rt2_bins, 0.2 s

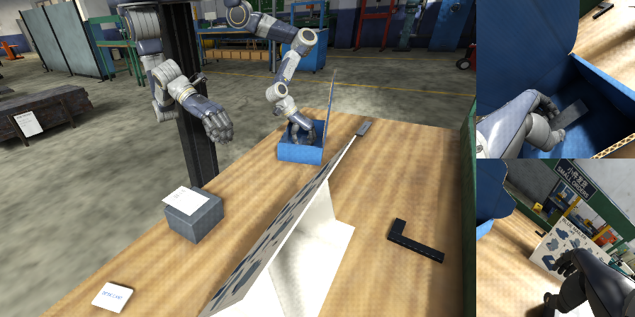R 481 -203 203, 25 6 -97, 93 25 26, 45, tips 15 17 124, 21 77 125, 4 77 125, -12 77 121, -28 80 109. L 467 192 18, 0 0 -100, -87 -50 0, 26, tips 14 -26 124, 20 -66 125, 4 -66 125, -13 -67 122, -27 -62 109. Base. Camera 1028 -530 521, -70 49 -53, 61 79 -8

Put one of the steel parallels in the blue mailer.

0 128 128 128 128 128 128 135 128 128 128 128 128 128 128 128 128 128 128 128 128 128 128 128 128 127 128 128 128 226 128 133 131 128 124 130 128 126 128 128 128 128 128 128 128 128 128 128
